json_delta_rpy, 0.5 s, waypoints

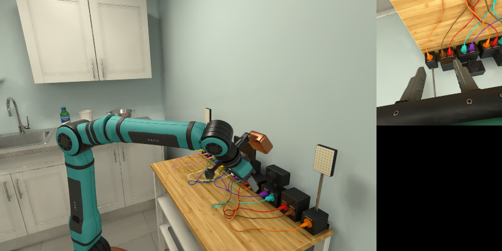R 491 -545 1098, 55 -14 -82, 24 97 0, 50. Camera -49 -910 1482, 60 76 -27, 78 -62 -3

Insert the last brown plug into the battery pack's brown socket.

{"done": true}
